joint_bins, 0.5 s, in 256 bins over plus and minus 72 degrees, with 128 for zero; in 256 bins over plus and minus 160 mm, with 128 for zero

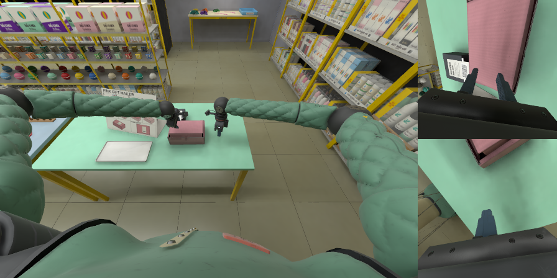R joints 74 27 -95 98 78 -80 -10, 724 6 138, -7 1 -100, 99 -14 -7, 0. L joints 84 54 -110 111 51 -56 -22, 777 282 152, 44 -3 -90, -90 7 -44, 42. Torso joints 818. Base. Head 6 50. Camera 141 11 792, 63 6 -77, 10 -99 0

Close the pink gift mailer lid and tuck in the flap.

128 128 128 128 128 128 128 1 120 124 133 113 97 131 155 96 127 128 128 128 128 128
